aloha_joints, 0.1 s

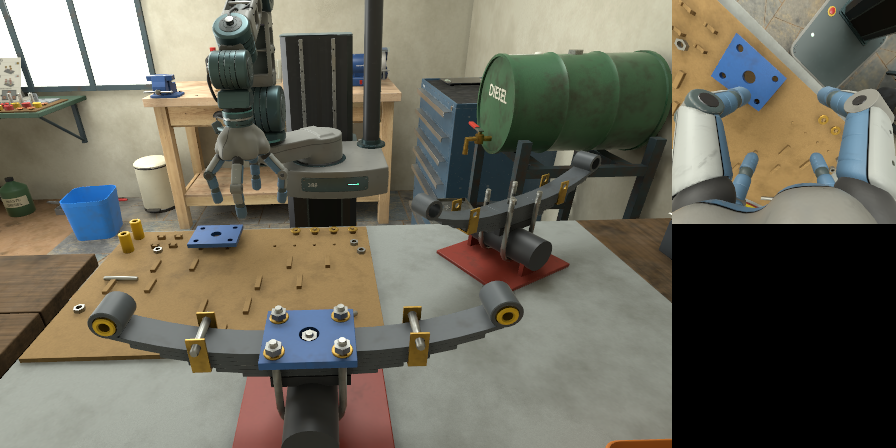R joints 56 -53 -11 137 -1 54 -88, 387 -145 125, -1 1 -100, 7 100 1, 120, tips 0 -69 157, 69 0 157, 0 70 157, -69 0 157. Torso joints 591. Base. Camera 1216 36 487, -89 1 -46, 2 100 -2
[0.975, -0.928, -0.193, 2.400, -0.017, 0.944, -1.540, 0.75, 0.000, -0.069, 0.157, 0.069, 0.000, 0.157, 0.000, 0.070, 0.157, -0.069, 0.000, 0.157, 0.591, 0.000, 0.000, 0.000]

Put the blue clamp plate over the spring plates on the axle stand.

[1.074, -0.866, -0.106, 2.364, -0.007, 0.887, -1.735, 0.75, 0.000, -0.069, 0.157, 0.070, 0.000, 0.157, 0.000, 0.069, 0.157, -0.070, 0.000, 0.157, 0.591, 0.000, 0.000, 0.000]
